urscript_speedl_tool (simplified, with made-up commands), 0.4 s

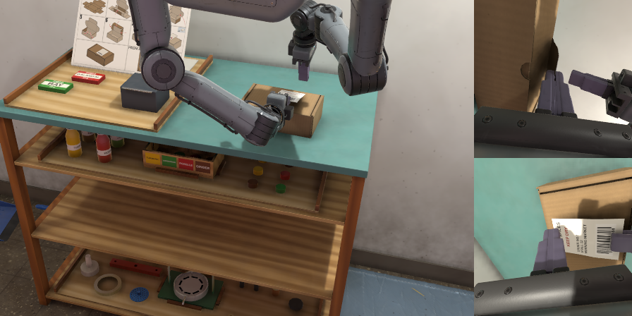R 219 716 1542, 8 97 23, -33 24 -91, 0. L 160 760 1466, 34 14 93, 5 -99 13, 0. Base. Camera 860, 1 55 83, 100 -2 0

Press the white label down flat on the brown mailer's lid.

right: speedl(in_tool([-0.070, 0.015, 0.115, 0.00, 0.00, 0.00]), a=5)
right: rq_move(255)
left: speedl(in_tool([-0.001, -0.010, 0.001, 0.10, 0.01, 0.00]), a=5)
left: rq_move(255)
set_base([0.000, 0.000, 0.000])
